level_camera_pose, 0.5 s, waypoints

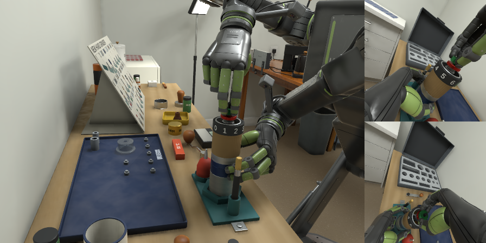R 96 153 501, -1 100 0, -33 0 -94, 18, tips 15 30 124, 23 62 125, 6 65 125, -10 41 57, -22 41 51. L 96 274 501, -89 37 -26, -29 -1 96, 47, tips 14 -16 124, 24 -78 126, 6 -79 125, -10 -43 56, -22 -42 50. Base. Camera 350, 1 35 94, 100 -3 0
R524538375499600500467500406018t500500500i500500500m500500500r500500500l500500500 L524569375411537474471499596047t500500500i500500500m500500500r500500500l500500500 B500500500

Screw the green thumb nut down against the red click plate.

R524538375499600500403499477003t501515495i500495498m500492497r500501499 L524569375411537474471499596033t502469492i498517497m500517495r500501500
